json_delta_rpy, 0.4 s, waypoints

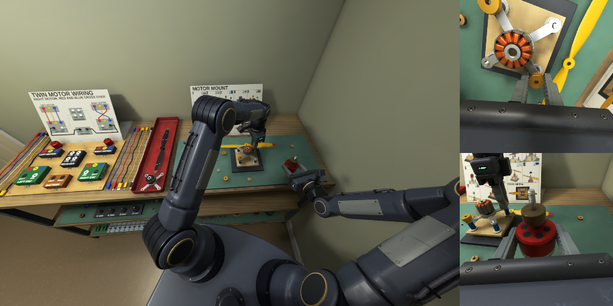R 504 -100 132, 78 57 -26, 59 -81 0, 57. L 596 93 99, 0 0 -100, 80 60 0, 23. Base. Head 20 52. Camera 45 25 716, 58 21 -79, 35 -94 0

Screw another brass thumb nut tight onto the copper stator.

{"right": {"position": {"x": 0.1, "y": 0.1, "z": -0.1}, "rotation": {"roll": 0.0, "pitch": -0.1, "yaw": 0.0}, "grip": 0.43}, "left": {"position": {"x": 0.0, "y": 0.8, "z": 0.5}, "rotation": {"roll": 0.0, "pitch": 0.1, "yaw": -18.7}, "grip": 0.00}, "base": {"forward": 0.0, "left": -0.1, "turn_left": 0.0}, "head": {"pan": -1.0, "tilt": -0.2}}
